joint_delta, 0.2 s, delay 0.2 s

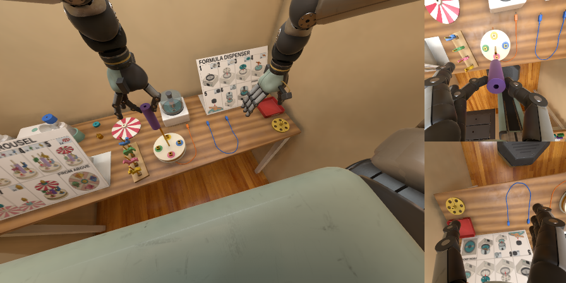R joints -29 137 26 120 -58 28 61, 458 -321 267, 0 0 -100, 0 100 0, 126, tips 0 -75 145, 23 74 147, 0 74 147, -23 74 147. L joints 134 22 -118 106 -70 36 -108, 493 101 333, -1 0 -100, -15 -99 1, 24, tips 0 23 145, 23 -78 145, 0 -19 146, -23 -78 145. Torso joints 718. Base. Camera 120 -18 669, 50 -14 -86, -27 -96 0

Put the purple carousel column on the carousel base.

R500500500500500500500500 L492488490473500502482485t500487495i500500500m500520493r500500500 B500500500
